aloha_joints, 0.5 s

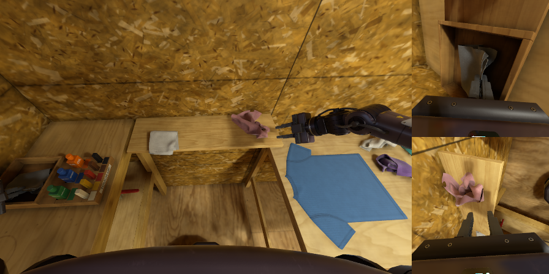R joints 99 72 -121 93 -28 20 -167, 569 -312 1112, 43 51 -74, -83 -9 -55, 30. L joints 50 105 -102 82 -2 16 4, 347 697 1037, 59 10 -80, -79 -14 -60, 3. Torso joints 931. Base. Head 0 52. Camera 130 1 1635, 62 0 -79, 0 -100 0
[0.880, 1.828, -1.778, 1.434, -0.032, 0.282, 0.071, 0.03, 1.723, 1.261, -2.116, 1.628, -0.494, 0.352, -2.908, 0.27, 0.931, 0.000, 0.000, 0.000, 0.000, 0.900]

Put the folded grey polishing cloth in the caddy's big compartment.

[0.879, 1.824, -1.778, 1.427, -0.032, 0.292, 0.069, 0.12, 1.723, 1.261, -2.115, 1.628, -0.494, 0.352, -2.907, 0.27, 0.931, 0.000, 0.000, 0.000, -0.001, 0.900]
